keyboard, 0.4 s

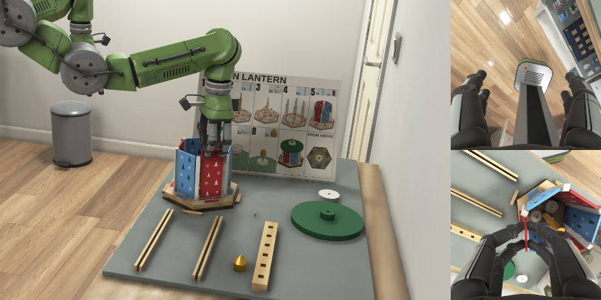R 4 495 1219, -1 100 -1, -34 0 94, 0, tips 18 -7 146, 18 7 146, -18 8 146, -18 -7 146. L -385 435 1523, 0 100 0, 66 0 -75, 126, tips 18 74 147, 18 -74 147, -18 -74 147, -18 74 147. Base. Camera 657, 3 37 93, 100 -7 0

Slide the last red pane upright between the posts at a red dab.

R> f9 s1
